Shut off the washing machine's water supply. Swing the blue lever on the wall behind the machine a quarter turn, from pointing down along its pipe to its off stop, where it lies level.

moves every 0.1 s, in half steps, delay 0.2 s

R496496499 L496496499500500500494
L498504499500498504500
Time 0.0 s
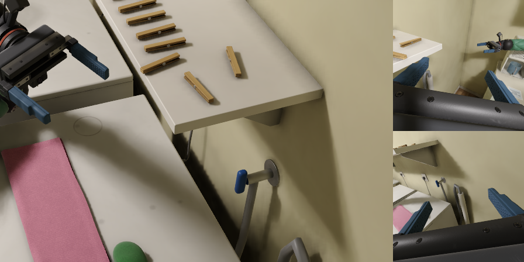C543 R530689331544514588590498455110e394659223 L468658434578513438437513423110e402748543

L503516499502494511483
L511530498503490520500
L517542500503484527488
L523550502504480529500
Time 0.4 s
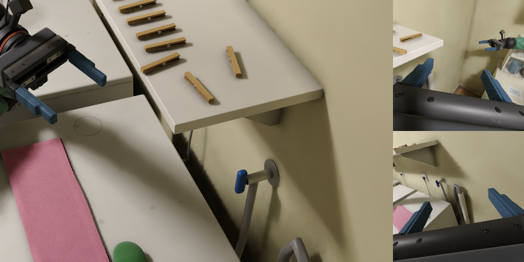C543 R530688331544515588590498455110e394659223 L470662434579520442439508421093e402746544

L528554505503478531489
L539556509503474527500
L550558515502470522490
L561560519502468516500
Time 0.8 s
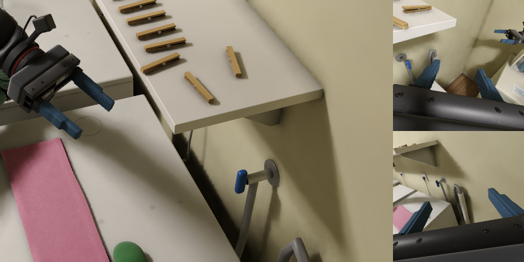C543 R530688331544515588590498455110e394659224 L477674436581538455452498412070e402739545

L568562524501464509500
L567562526503464503500
L563566525503464499500
L557568524504462495500e499474504
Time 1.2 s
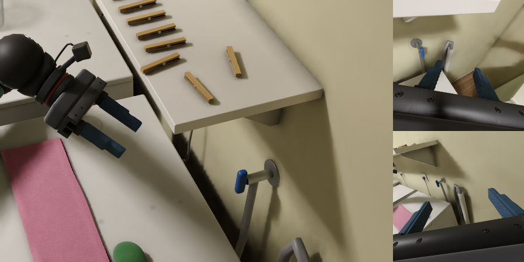C543 R530689331544515588590498455110e394659224 L490686440585545473473496404060e401736546

L552572522505462493500e498462506
L547570518505464493500e505450504
L548574519505462493500
L550566521501462496500
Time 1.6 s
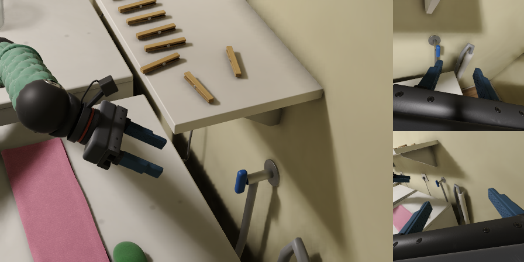C543 R529688331544515588590498455110e394659223 L504703445591542501502499400060e401730547

L553554523499464502500
L553540523498466506500
L549526523498470512500
L538514519497478514500
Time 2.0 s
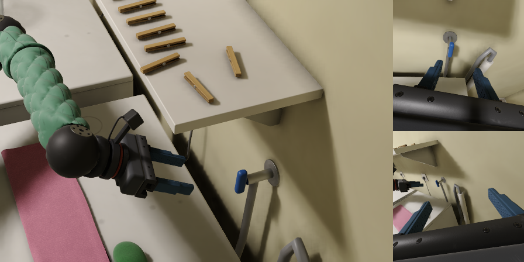C543 R530689331544515588590498455110e394659223 L514715450588542523526499403060e405716546

L528506515498484512500
L516500508498490506500
hold
hold
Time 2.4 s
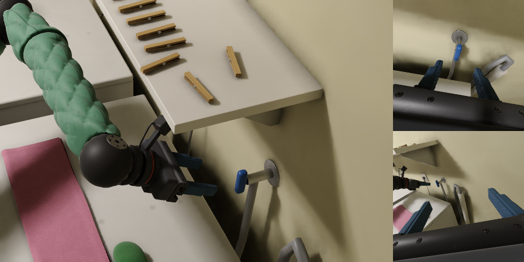C543 R530689331544515588590498455110e394659223 L523719453580549535540500408060e411696542

hold
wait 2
L494494500
L494492500
hold
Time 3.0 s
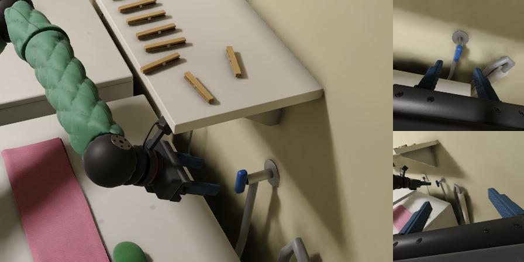C543 R530689331544515588589498455110e394659223 L523719453579550535541500409060e412694541

L496496499
hold
L496496499502500501490
L509504505
L525516512500500500480
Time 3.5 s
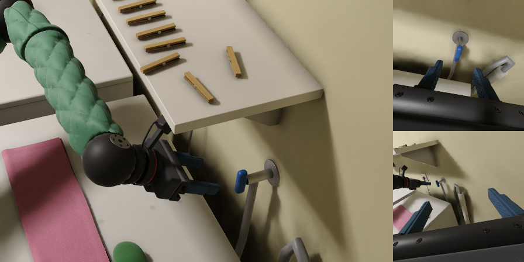C543 R530689331544515588590498455110e394659223 L523718453579550536541500409060e412694541

L541530520
L554536527500500500494
L552534527
L541526520
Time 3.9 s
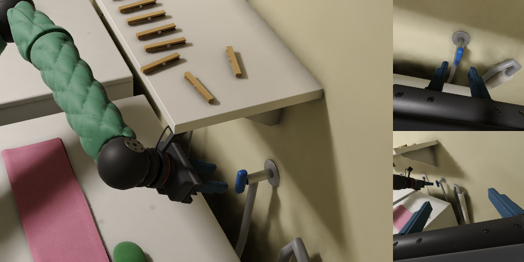C543 R530689331544515588589498455110e394659223 L531725458579550536541500409034e413694540

L529518513
L518508509
L507502503
L501498503500500500497
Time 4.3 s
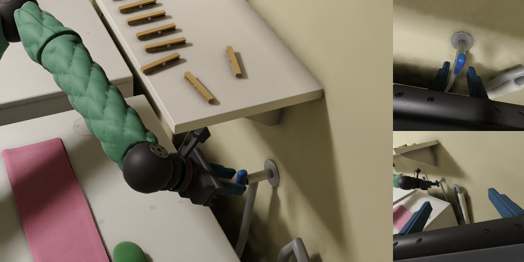C543 R530689331544515588590498455110e394659223 L539730461579550536541500409034e415692539

hold
L498496499500500500466
hold
hold
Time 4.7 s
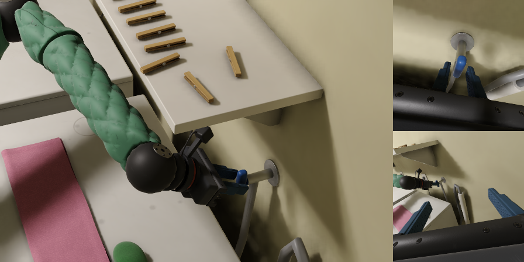C543 R530688331544515588590498455110e394658223 L540730461579550536541500409021e415692539

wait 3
L496494499489498496500
L496494499478494489500
L496494499469492486500
R496496499 L496494499465488484500
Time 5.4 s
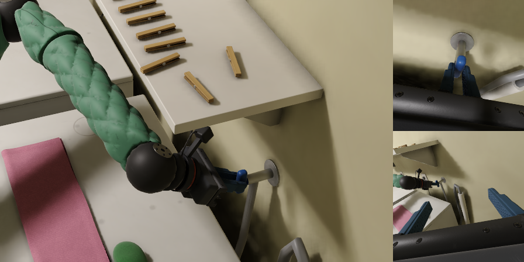C543 R530689331544515588590498455110e394659223 L540730461580550533541495409016e413696540

L496494500463486484500
L496494499465486486500
L494494498465486486500
L494494498463486486500
